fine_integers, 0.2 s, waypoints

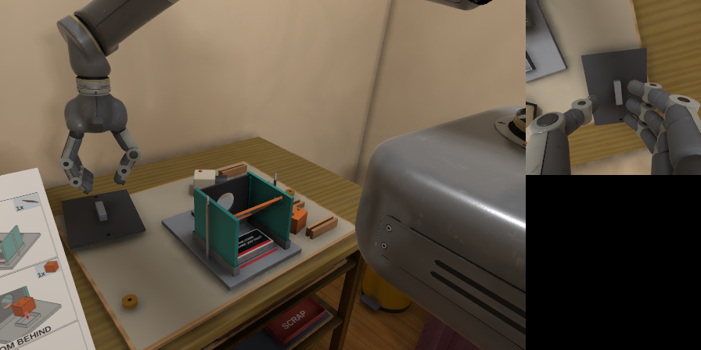R 756 192 128, -6 5 -100, 29 96 3, 40, tips 0 -33 176, 30 30 178, 0 30 178, -30 31 178. Base. Camera 19 363 504, 69 -57 -45, -61 -79 7
75606,19186,12754,-4476,-30435,-590,3972,0,-3257,17598,3034,3033,17796,0,3045,17779,-3034,3071,17815,0,0,0

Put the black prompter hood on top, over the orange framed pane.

76768,20387,9531,-2511,-31269,-404,3993,0,-3221,17586,3034,3083,17789,0,3000,17768,-3034,3079,17810,-14,0,-2
